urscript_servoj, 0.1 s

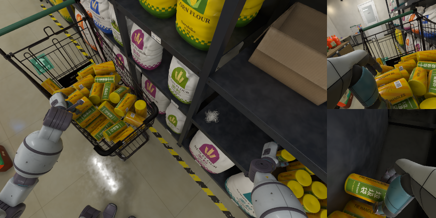R joints 75 60 -97 71 -17 -42 50, 785 -709 812, 30 -86 -42, 94 33 0, 50, tips 23 22 153, 30 93 154, 6 92 154. L joints 9 13 -1 128 -33 -95 75, 525 391 876, 29 14 -95, -23 -95 -21, 90, tips 21 -3 153, 30 -113 154, 6 -113 154. Torso joints 527. Base. Camera 349 -226 1675, 42 19 -89, 44 -90 2
servoj([1.3032, 1.0506, -1.6998, 1.2337, -0.2972, -0.7375, 0.8754]) # right
rq_move(147) # right
set_thumb([0.023, 0.022, 0.153]) # right
set_index([0.030, 0.093, 0.154]) # right
set_middle([0.006, 0.092, 0.154]) # right
servoj([0.1527, 0.2300, -0.0221, 2.2283, -0.5733, -1.6614, 1.3041]) # left
rq_move(62) # left
set_thumb([0.021, -0.003, 0.153]) # left
set_index([0.030, -0.113, 0.154]) # left
set_middle([0.006, -0.113, 0.154]) # left
set_torso([0.527])
set_base([0.000, 0.000, 0.0000])

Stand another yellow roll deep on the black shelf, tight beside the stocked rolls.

servoj([1.3050, 1.0454, -1.6959, 1.2224, -0.3001, -0.7255, 0.8767]) # right
rq_move(180) # right
set_thumb([0.024, 0.045, 0.149]) # right
set_index([0.030, 0.078, 0.151]) # right
set_middle([0.007, 0.085, 0.153]) # right
servoj([0.1528, 0.2299, -0.0201, 2.2294, -0.5717, -1.6618, 1.3023]) # left
rq_move(61) # left
set_index([0.030, -0.114, 0.154]) # left
set_middle([0.006, -0.114, 0.154]) # left
set_base([0.000, 0.000, 0.0005])
